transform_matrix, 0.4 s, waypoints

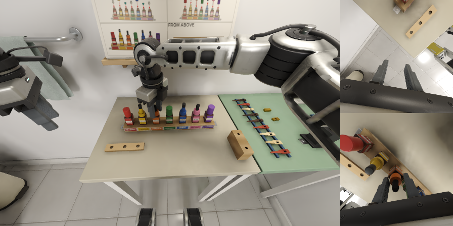R 436 53 89, 0 0 -100, 87 -50 0, 35. L 320 310 172, 0 0 -100, -84 -54 0, 39. Base. Head 0 45. Camera 121 0 394, 71 0 -71, 0 -100 0
right matrix: 0.495 0.869 0.003 0.436 0.869 -0.495 0.003 0.053 0.004 0.001 -1.000 0.089; gripper: 0.035
left matrix: 0.537 -0.843 -0.002 0.320 -0.843 -0.537 -0.001 0.310 0.000 0.002 -1.000 0.172; gripper: 0.039
base: 0.000 0.000 0.000
head: -0.003 0.785

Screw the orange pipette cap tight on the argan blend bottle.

right matrix: 0.402 0.916 0.002 0.436 0.916 -0.402 0.004 0.053 0.004 0.001 -1.000 0.088; gripper: 0.013
left gripper: 0.040
